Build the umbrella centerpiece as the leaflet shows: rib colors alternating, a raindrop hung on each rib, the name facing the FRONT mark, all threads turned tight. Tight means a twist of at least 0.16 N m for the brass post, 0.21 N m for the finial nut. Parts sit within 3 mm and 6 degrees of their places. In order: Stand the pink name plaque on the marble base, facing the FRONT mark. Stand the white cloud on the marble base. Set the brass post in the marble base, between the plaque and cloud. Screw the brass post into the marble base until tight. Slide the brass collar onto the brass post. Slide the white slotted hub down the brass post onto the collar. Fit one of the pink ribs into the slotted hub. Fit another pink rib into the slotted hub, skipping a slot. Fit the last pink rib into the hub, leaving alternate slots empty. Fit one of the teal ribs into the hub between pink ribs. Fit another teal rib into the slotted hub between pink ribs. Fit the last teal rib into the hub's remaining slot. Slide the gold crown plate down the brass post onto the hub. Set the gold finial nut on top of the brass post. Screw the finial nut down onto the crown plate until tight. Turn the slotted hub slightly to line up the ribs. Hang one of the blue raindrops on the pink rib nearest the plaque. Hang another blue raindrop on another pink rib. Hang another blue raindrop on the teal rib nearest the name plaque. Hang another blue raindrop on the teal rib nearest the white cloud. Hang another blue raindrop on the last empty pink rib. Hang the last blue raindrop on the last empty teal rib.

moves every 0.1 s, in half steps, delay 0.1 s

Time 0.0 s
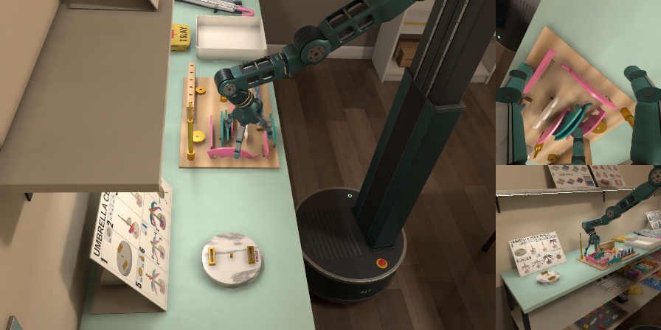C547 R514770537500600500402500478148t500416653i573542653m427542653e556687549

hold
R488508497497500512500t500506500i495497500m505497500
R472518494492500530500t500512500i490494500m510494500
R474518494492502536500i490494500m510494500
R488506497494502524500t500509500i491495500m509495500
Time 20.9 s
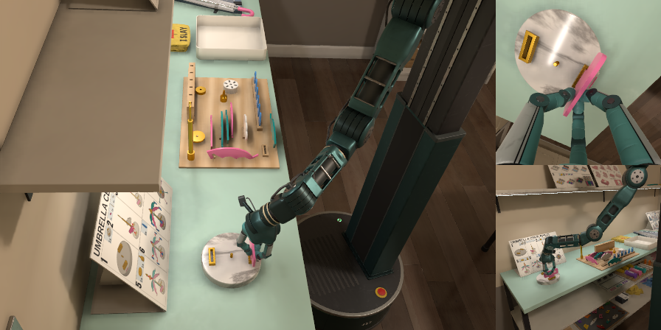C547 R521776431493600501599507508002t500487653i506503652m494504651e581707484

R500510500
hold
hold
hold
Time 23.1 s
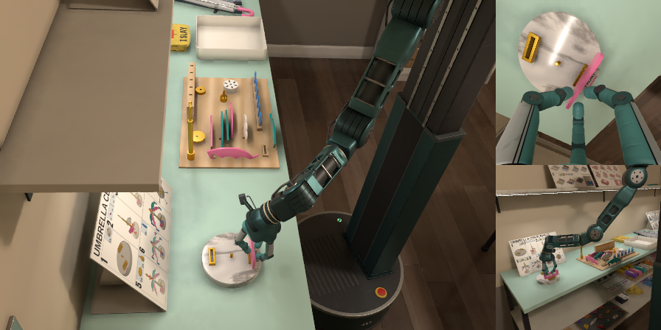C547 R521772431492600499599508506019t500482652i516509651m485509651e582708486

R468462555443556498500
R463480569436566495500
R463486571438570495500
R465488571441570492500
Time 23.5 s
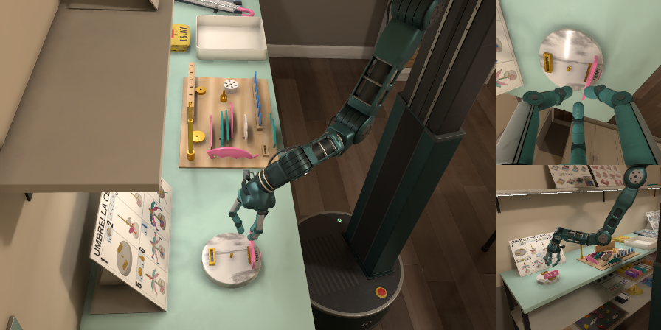C547 R515762440487594468595503470022t500480653i517510652m484509652e586716500

R465490571441570490500
R469492574441572490500
R471492574441572490500
R473492574443572488500
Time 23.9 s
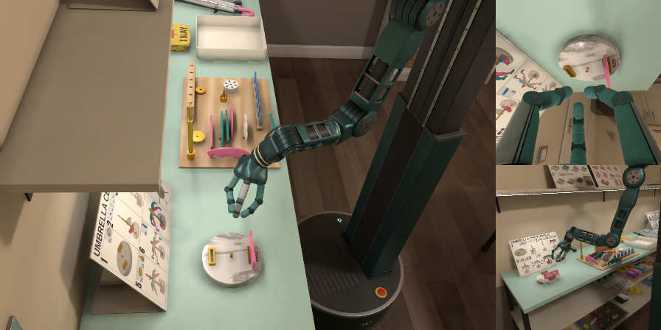C547 R508759454469575442569476432022t500480653i517510652m484509652e592721512

R474492577443572488500
R478494577443574488500
R480496578443574488500
R482496578443574488500
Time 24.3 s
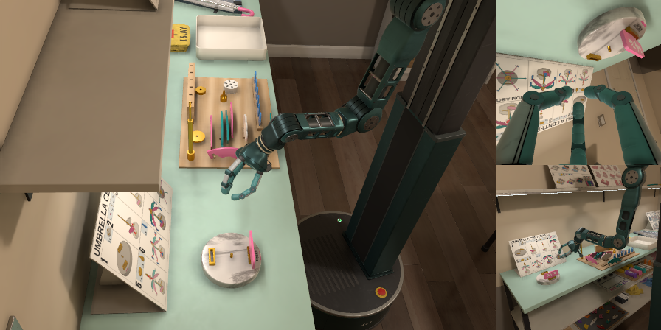C547 R502757470443554438527441424022t500480653i517510652m484509652e599724520

R486498579443574488500
R488498579443574488500
R490500578446574486500
R492500578446574486500
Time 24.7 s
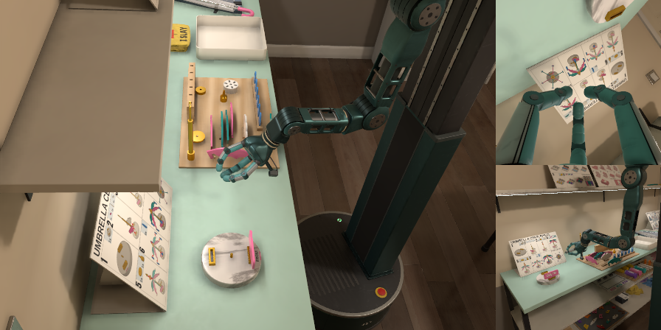C547 R498756486418538456486414451022t500480653i517510652m484509652e605725524

R494500578445574488500
R496502579445574490500
R500502579445574490500
R502502578445576488500
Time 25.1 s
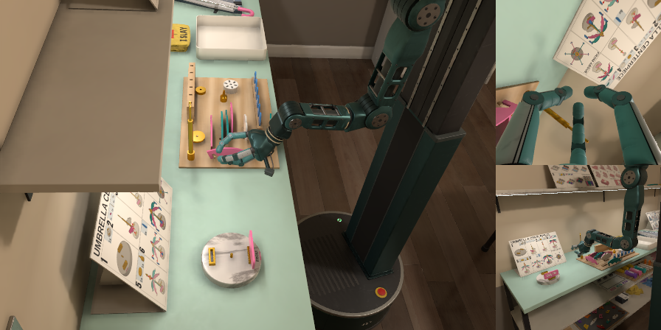C547 R496756503407535489465406501022t500480653i517510652m484509652e608725525

R503502576445574488500
R505504574445576488500
R507506574445576490500
R511508573445576490500
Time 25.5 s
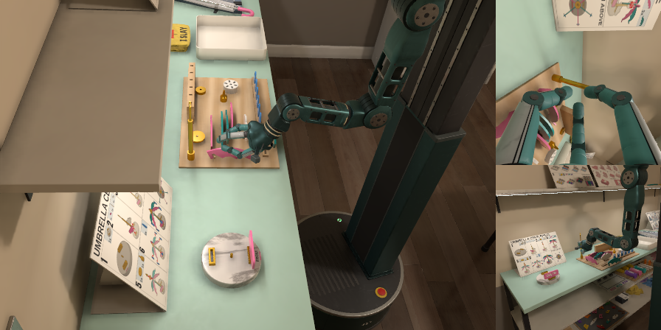C547 R497757520413544522473420553022t500480653i517510652m484509652e608725526

R514508571445574490500
R516508570445574488500
R516508570445576488500
R516512568445576488500
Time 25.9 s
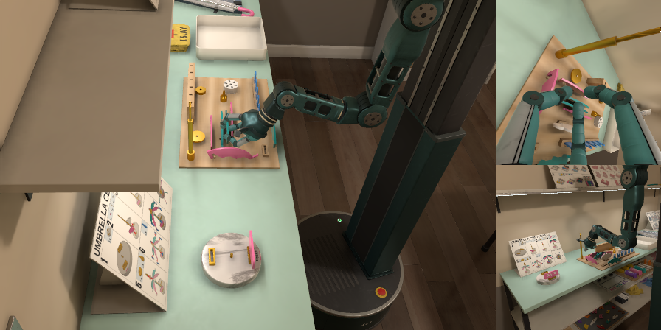C547 R501759535435563542506449586022t500480653i517510652m484509652e604725527

R519512566447576489500
R521512565447574489500
R523512563445574488500
R526516561445574488500
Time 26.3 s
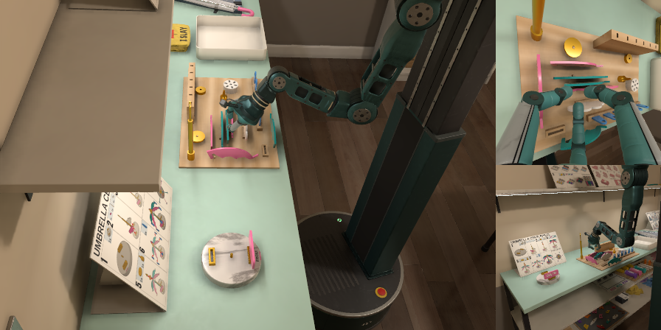C547 R505762549464584541550480585022t500480653i517510652m484509652e598724529

R526516561446574486500
R526516557446574484500
R527516556444572484500
R527518552448568485500
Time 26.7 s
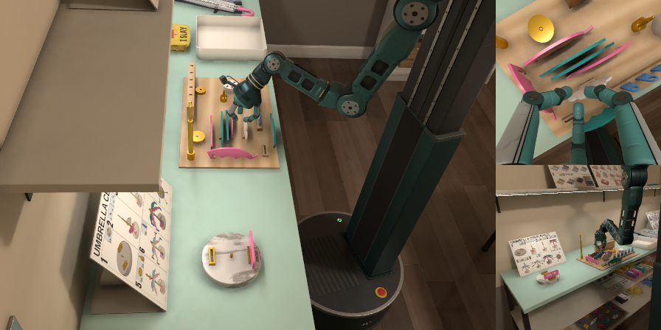C547 R511766561489598516586501551022t500480653i517510652m484509652e593722535

R525518545452560483500
R519514532466544488500
R513508519477528490500
R507504507491512494500
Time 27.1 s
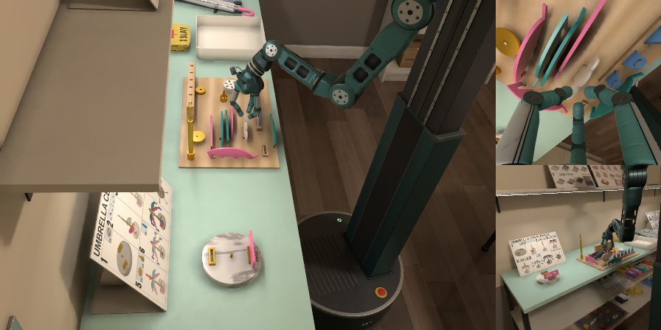C547 R516769569500599484599502511022t500480653i517510652m484509652e589720543

hold
R500500500500500500500
hold
R500500500
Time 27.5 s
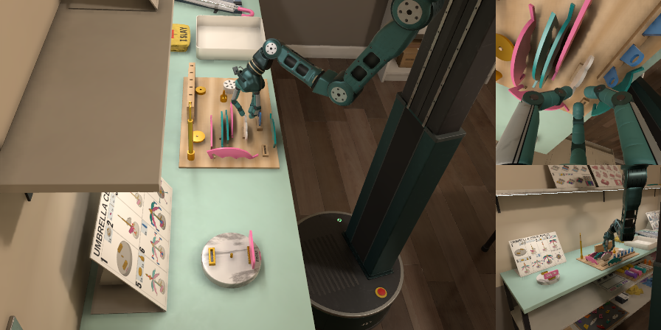C547 R517770570501598480600500505022t500480653i517510652m484509652e588719544

R500502500
R498510498
R499518496502498500500
R499522494
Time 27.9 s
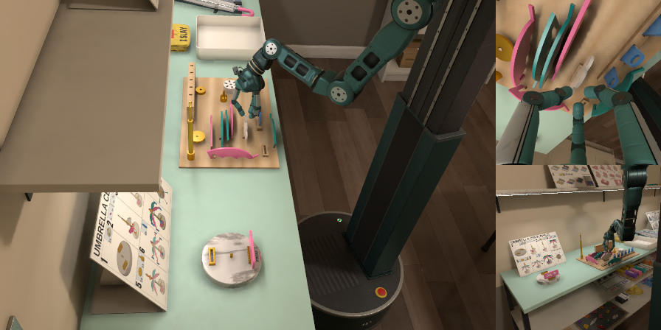C547 R517771570501598480600500505022t500480653i517510652m484509652e588719544

R499522496
R501528494
R501534494
R501534492
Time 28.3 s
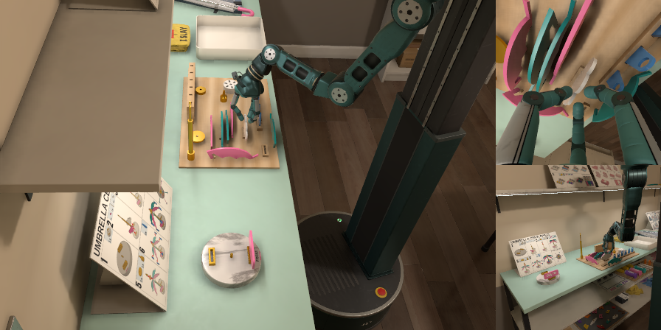C547 R517775569501598481600500506022t500480653i517510652m484509652e588720544

R501526494
R501516496
hold
hold
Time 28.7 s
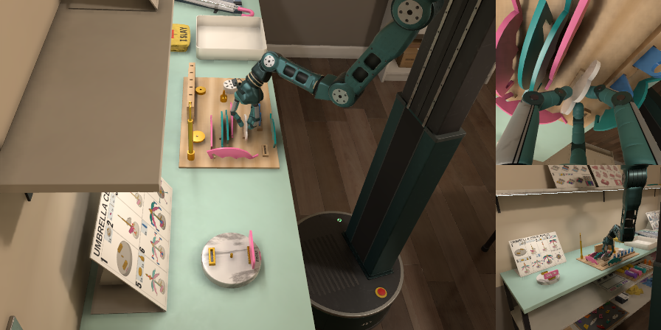C547 R517781568501598480600500506022t500480653i517510652m484509652e589720543

hold
Rt500505500i496498500m504498500
hold
Rt500506500
Rt500506500i496498500m504498500
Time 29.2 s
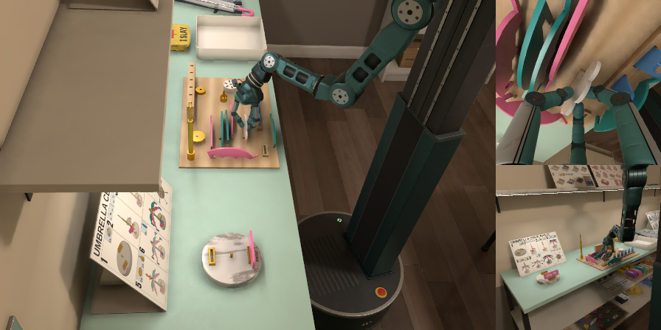C547 R517781568501598480600500506016t500484653i514508652m486508652e589720543

Rt500505500i496498500m504498500
Rt500500499i496498500m504498500
Ri501500500m505497500
Rt500500499m506497500
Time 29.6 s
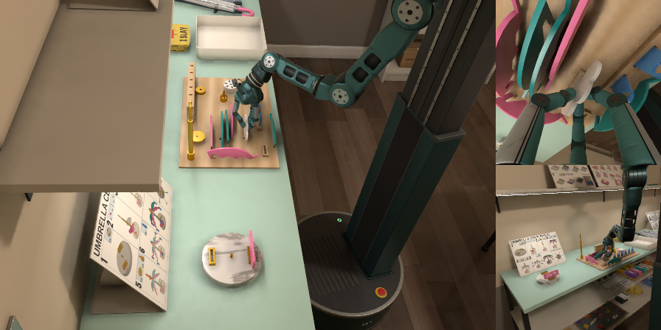C547 R517781568501598480600500506010t500487654i512507653m488507653e589720543

Rt500503499i498499499m502499499
Rt500509497i490494496m507496495
Rt500515493i483490491m513492490
Rt500517491i482489488m518489487
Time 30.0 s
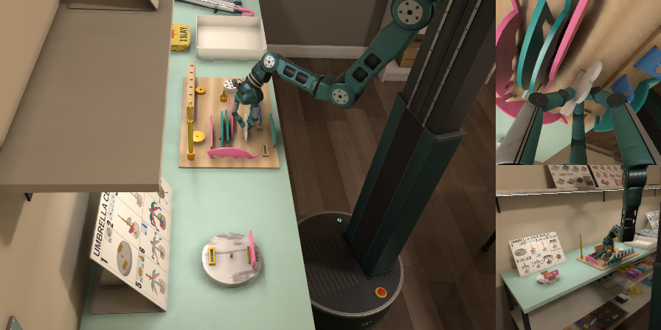C547 R517781568501598480600500506007t500486653i510506652m491505653e589720543

R500492500i486491490m516490489
R500478500i487492491m514491490
R500466500m513491490
R500462500i488492492m513491491
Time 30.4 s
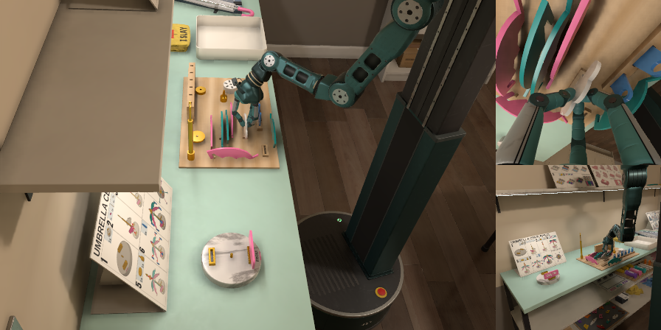C547 R517779568501598481600500506002t500487653i507504651m494504651e589720543

R500470500i485491490m512491491
R500484500m512491491
Rm512491491
Rm512490491
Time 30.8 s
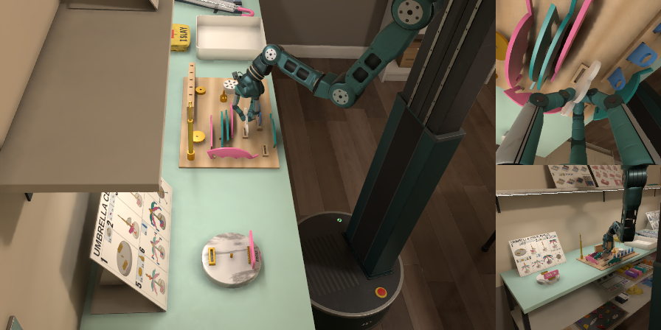C547 R517774568501598481600500506002t500487653i506504651m494504651e589720543

Rm512490492
Rm511490492
R500498500m511490492e500508500
Rm515491489e500518500
Re498526502
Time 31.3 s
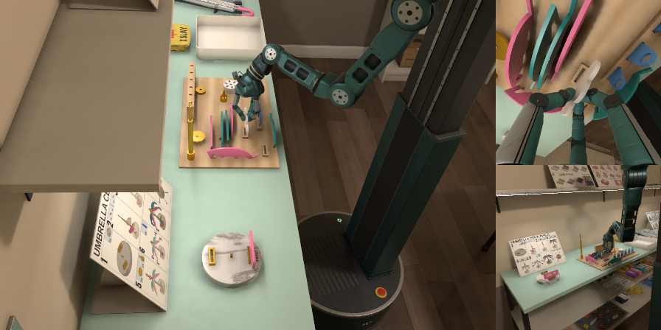C547 R517773568501598480600500506002t500487653i506504651m494504651e589720543

Re498532502
Re495536503
Re495538503
Re493536505
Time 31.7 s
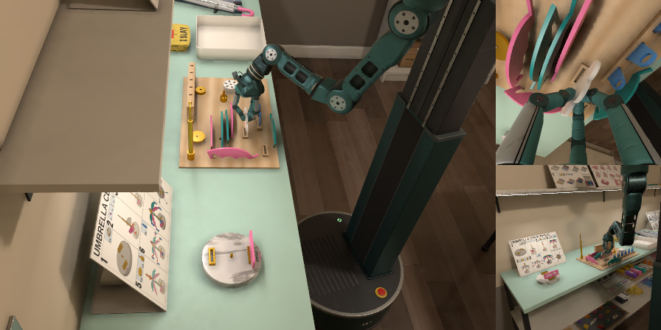C547 R517773568501598481600500506002t500487653i506504651m494504651e588727543

Re493534505
Re493530505
R498500500e493524505
Re495516503
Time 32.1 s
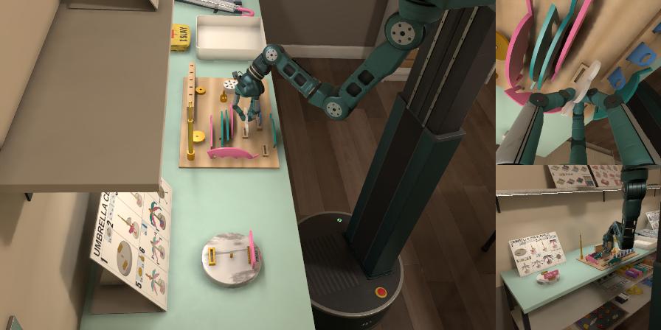C547 R517773568501598481600500506002t500487653i506504651m494504651e587734544

hold
hold
hold
hold
R501488496507496505500
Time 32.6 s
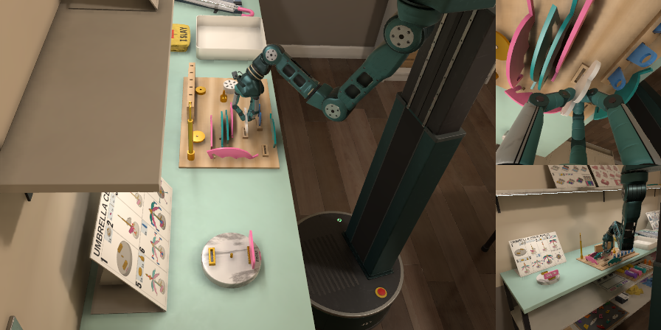C547 R517773568501598481600500506002t500487653i506504651m494504651e586736545

R497474491516490513500
R487462481531474522500
R479460472544458526500
R470464460555442524500
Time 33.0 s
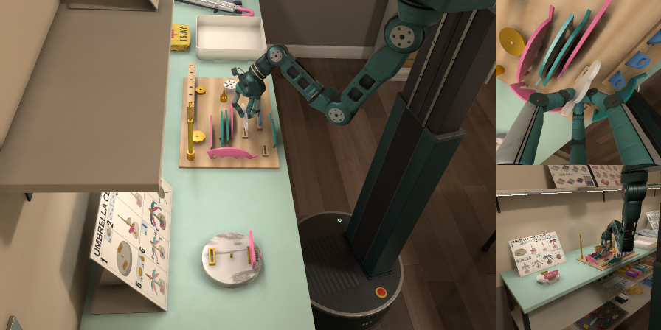C547 R515768566492600495598509519002t500487653i506504651m494504651e589737542

R468470454559436523500
R464476451562432519500
R464482449560432517500
R465486445560430517500
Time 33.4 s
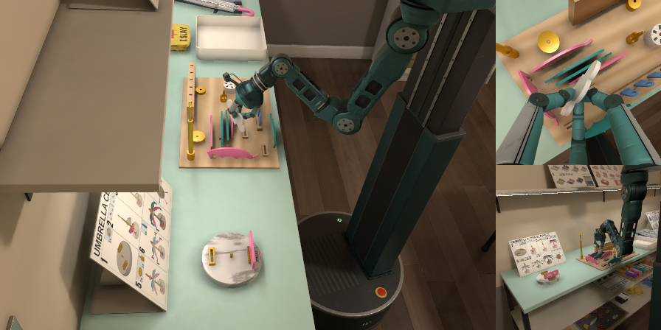C547 R508762557471592528577505563002t500487653i506504651m494504651e593739534

R467488443560430515500
R468490441562430515500
R468492441563430513500
R468496440563430513500
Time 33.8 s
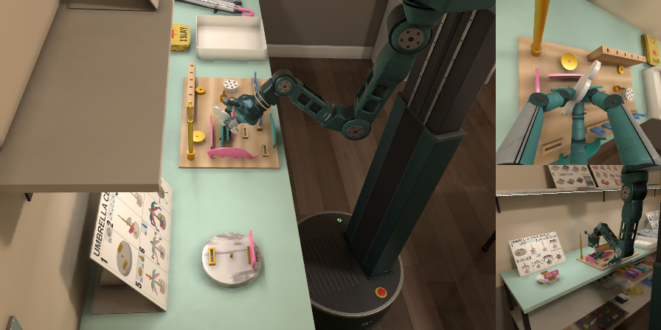C547 R500759546444571544540476589002t500487653i506504651m494504651e598741529

R468496438563430513500
R471496434563430513500
R473496432563432513500
R476498431562432515500
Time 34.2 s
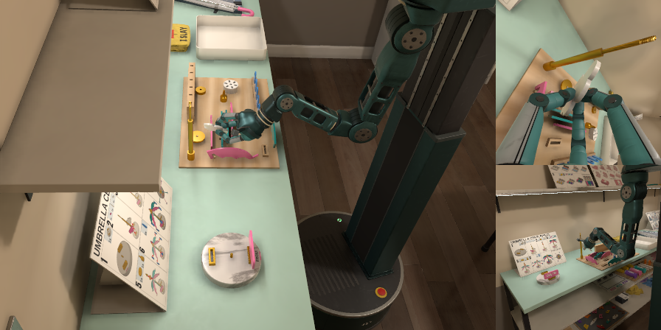C547 R493757533419546536501439579002t500487653i506504651m494504651e602741527

R476498431562430515500
R476498429562430515500
R478498427562432515500
R481498425562432515500
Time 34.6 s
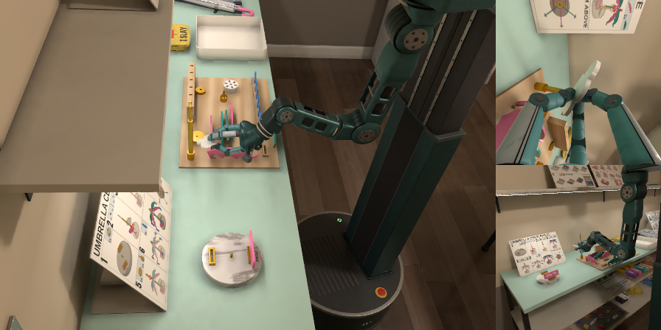C547 R488756517404526508479411540002t500487653i506504651m494504651e604741526

R483498424564432517500
R485498422564432517500
R487500423564434517500
R490498421564434519500
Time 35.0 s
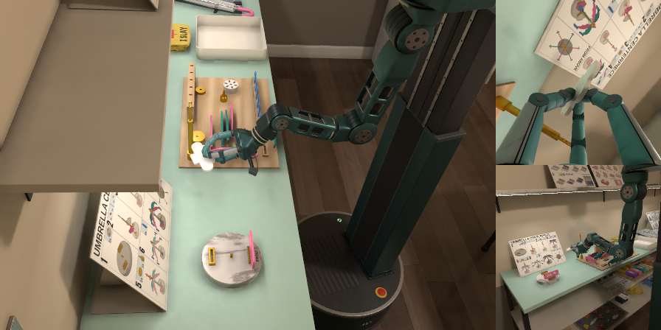C547 R484756501406519471484402487002t500487653i506504651m494504651e601741525

R492498421564432519500
R494498420564432519500
R496500420564434519500
R500500421563434521500
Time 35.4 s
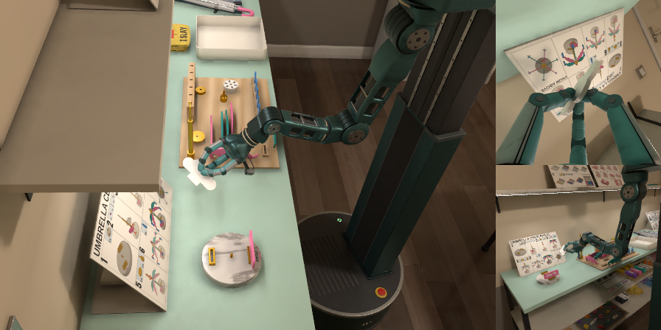C547 R483756484425527440514418444001t500486653i506503650m494503650e593740523

R502498419563434523500i486492490
R504500419565434524500
R506502420565434524500
R510504421563436521500
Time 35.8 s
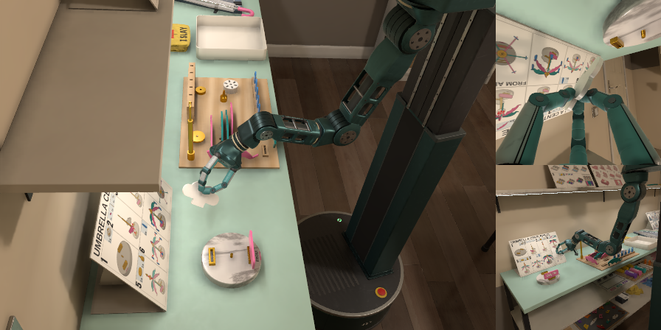C547 R484757467450548428555453431001t500486653i506503650m494503650e585737518

R512506419563436521500
R514508419565436522500
R518512420565434522500
R520516420566434518500
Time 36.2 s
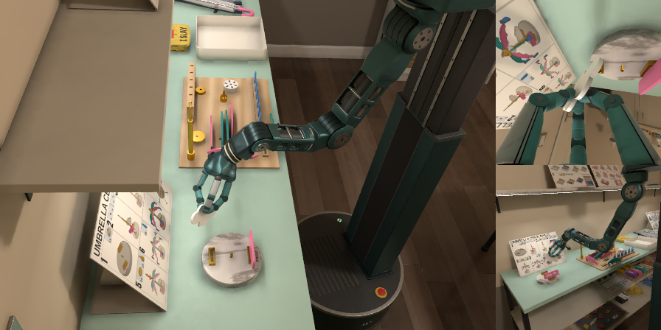C547 R487759451473574438587492452001t500486653i506503650m494503650e577732509

R522522423565436513500
R518534430562440505500
R517546440557448498500
R510546465540468493500
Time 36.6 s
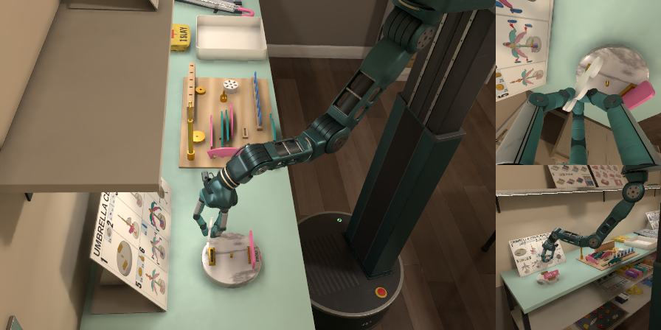C547 R492765436488594468599511496001t500486653i506503650m494503650e570723495

R505538485522486490500
R502522500
hold
R502502502500500500500
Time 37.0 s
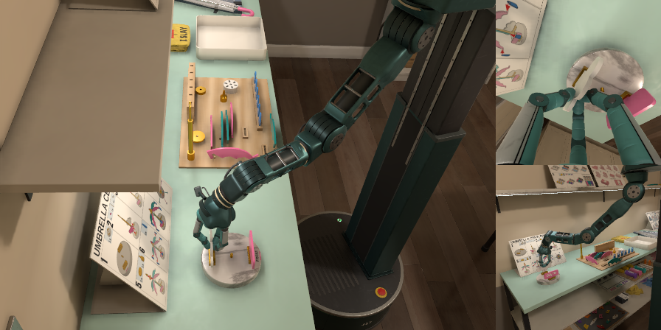C547 R493772433496598482600505508001t500486653i506503650m494503650e564714487

hold
hold
R500500498494500501500
R502502498490500500500
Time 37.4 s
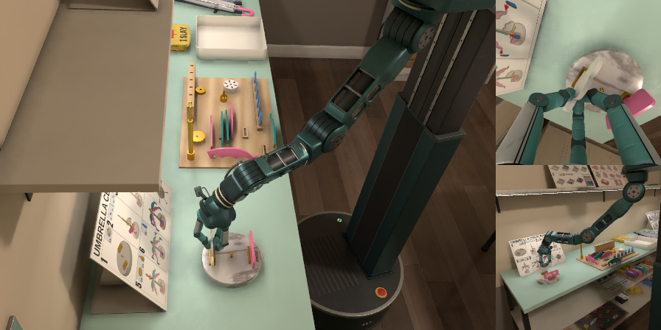C547 R493772433496598482600505508001t500486653i506503650m494503650e564714487

R502502498490500500500
R503502496490500500500
hold
R500506498
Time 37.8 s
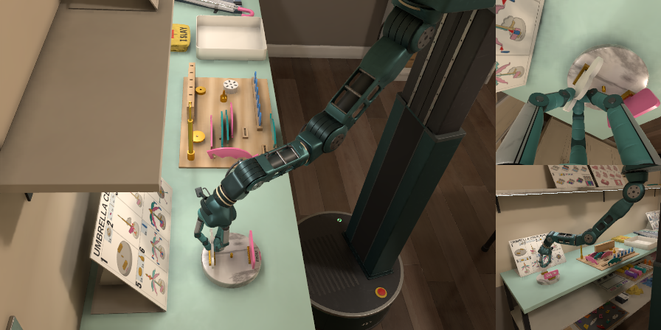C547 R494773432496597475600506508001t500486653i506503650m494503650e565717489

R498506498
R500512500
R502516500
R502516500
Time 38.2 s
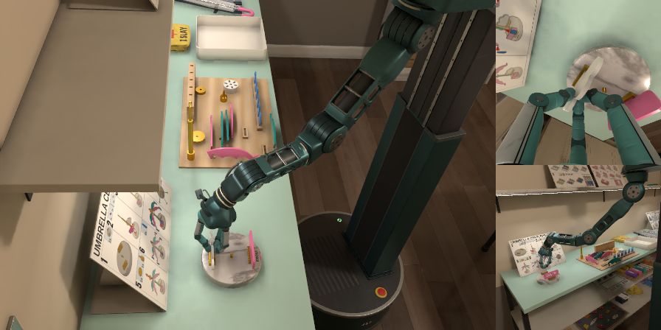C547 R494775432496597474600506508001t500486653i506503650m494503650e565717489

R500510500
hold
R500502500
hold
Rt500513494i489494493m511494493
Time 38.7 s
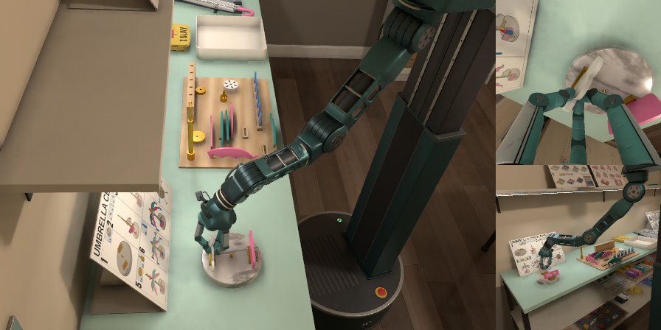C547 R494776432496597474600506508001t500486653i506503650m494503650e565717489

Rt500504498i496498498m504498498
Rt500499500i501500500m499500500
Rt500499500i501501500m499501500
Rt500499500i502501500m498501500
Rt500498500i502501500m498501500
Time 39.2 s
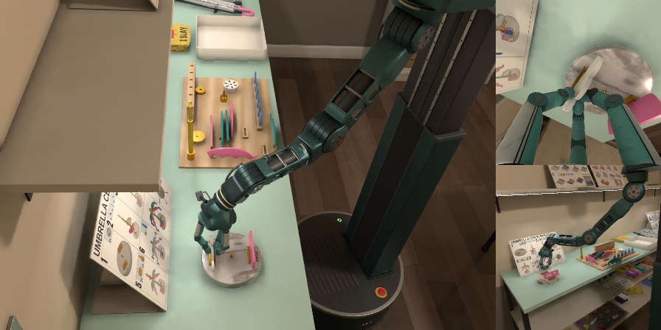C547 R494776432496597474600506508005t500484654i507504651m493504651e565717489

Rt500495499i506504500m494504500
Rt500494499i509505501m491505501
Rt500497499
Ri505503502
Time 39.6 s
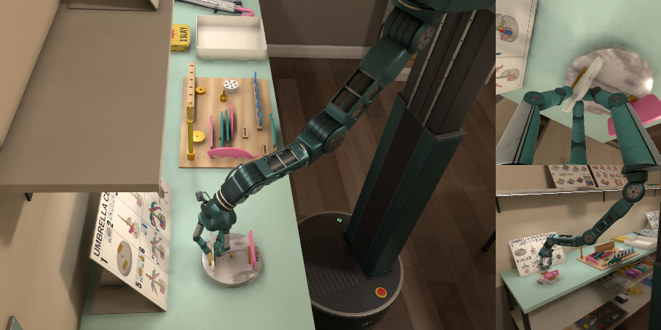C547 R494777432496597475600506508015t500480653i512507651m488507651e565717489

Rt500501500m498501501
Rt500501500
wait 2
R499484504t500499500i502501500m498501500
R498466510
